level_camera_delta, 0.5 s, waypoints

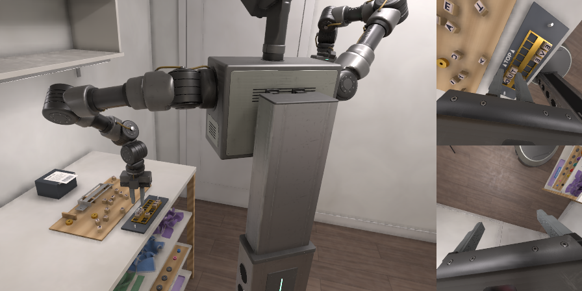R 483 251 1385, 0 100 0, -96 0 -30, 110. L -289 671 989, 0 100 0, 100 0 3, 24. Base. Camera 742, 2 39 92, 100 -4 0

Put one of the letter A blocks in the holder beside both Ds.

R499500500 L445503501500389500500 B500500500
